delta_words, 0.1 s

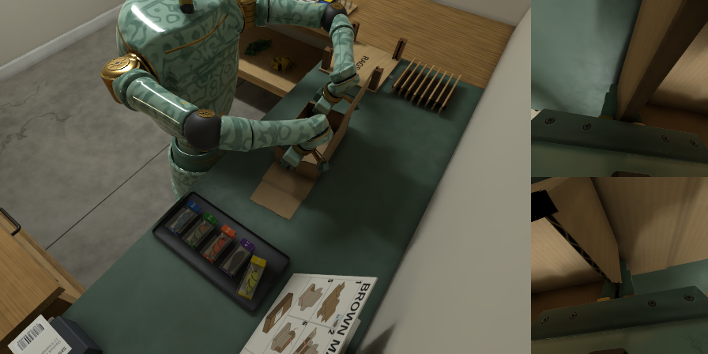R 66 799 602, -32 93 19, -52 0 -86, 2. L 179 796 803, -28 95 16, -52 -1 -86, 10. Base. Camera 817, 0 82 57, 100 0 0

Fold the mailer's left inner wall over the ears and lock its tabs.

R left 3 down 9 away 1 tipaway 1 tipleft 3 open 15 L left 1 down 13 away 1 tipaway 2 tipleft 4 close 10 B500500500
